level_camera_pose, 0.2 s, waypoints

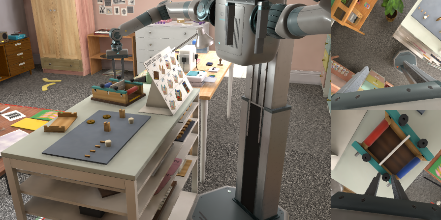R -300 589 1999, 1 100 0, -99 0 -16, 38. L 227 202 991, 0 100 0, -44 0 90, 128. Base. Camera 698, -1 38 92, 100 2 0
R425647750501600500401500484038 L557551498500600500456500590128 B500500500

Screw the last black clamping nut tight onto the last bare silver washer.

R425647750501600499434500425038
